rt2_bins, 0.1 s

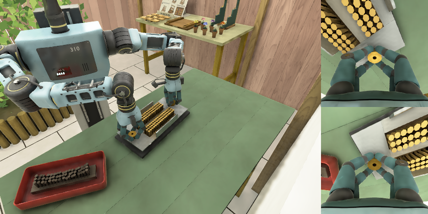R 431 163 55, 0 0 -100, -12 99 0, 1, tips 19 -9 130, 19 8 129, -19 11 131, -19 -10 130. L 311 385 55, 0 0 -100, -100 10 0, 2, tips 19 9 129, 19 -10 130, -19 -8 130, -19 9 130. Base. Camera 916 107 582, -72 26 -64, 36 93 -3

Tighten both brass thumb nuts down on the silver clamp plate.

0 128 128 128 128 128 85 255 128 128 128 128 129 128 128 130 129 128 127 129 128 128 128 128 128 85 250 128 128 128 128 127 129 128 127 128 128 129 129 128 128 128
